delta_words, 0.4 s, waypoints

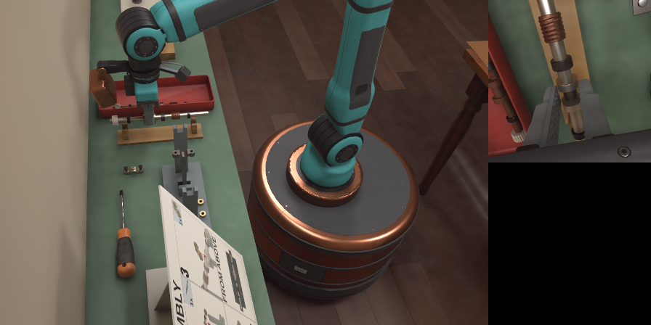R -163 774 805, 0 100 0, 20 0 -98, 20. Camera 1684, 6 75 66, 100 -8 0

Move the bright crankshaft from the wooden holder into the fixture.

R right 6 up 75 near 11 cw 6 close 20
